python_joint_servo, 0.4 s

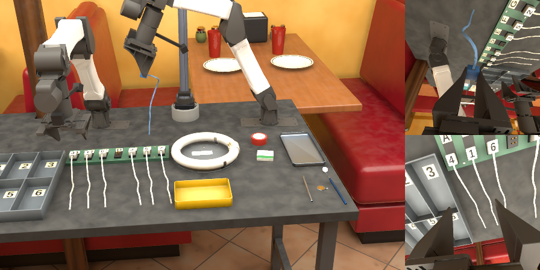R joints 0 27 69 85 89 -1, 399 -297 127, -4 2 -100, -3 100 2, 75. L joints 76 26 47 81 90 -6, 165 -109 231, 10 -43 -90, 99 14 5, 19. Camera 1596 113 730, -89 -3 -45, -2 100 -3
right.servo_j([0.002, 0.478, 1.213, 1.488, 1.549, -0.025])
right.gripper.move(0.075)
left.servo_j([1.331, 0.462, 0.813, 1.413, 1.569, -0.109])
left.gripper.move(0.019)

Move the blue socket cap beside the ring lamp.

right.servo_j([0.011, 0.464, 1.243, 1.480, 1.548, -0.047])
right.gripper.move(0.038)
left.servo_j([1.321, 0.432, 0.924, 1.381, 1.561, -0.123])
left.gripper.move(0.009)
